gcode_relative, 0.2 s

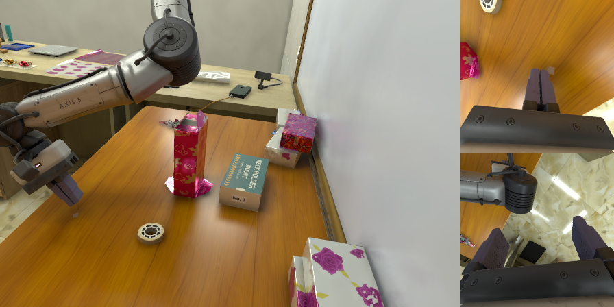R 436 16 1026, 9 19 -98, 68 -73 -8, 94. L 440 185 760, 2 59 -80, 35 -76 -55, 1. Camera 912 503 1156, -88 -3 -47, -9 99 10

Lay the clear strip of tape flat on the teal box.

T2 G91 G1 X-0.1 Y-3.3 Z2.2 A4.0 B-0.5 C-0.6 S0.0
